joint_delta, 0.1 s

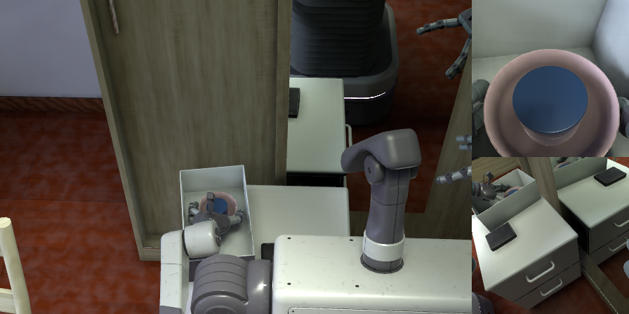R joints 33 53 -4 123 94 -68 65, 628 -228 315, 29 78 -55, 88 -45 -17, 126, tips 0 -75 146, 12 74 147, -12 74 147. L joints 11 17 8 98 -150 37 -106, 663 327 38, 78 -6 -62, -7 -100 0, 103, tips 0 61 146, 12 -59 147, -12 -59 147. Torso joints 63. Camera -511 167 1724, 63 6 -78, 5 -100 -3

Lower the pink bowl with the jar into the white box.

L481501509533498515508501t500501500i500500500m500500501
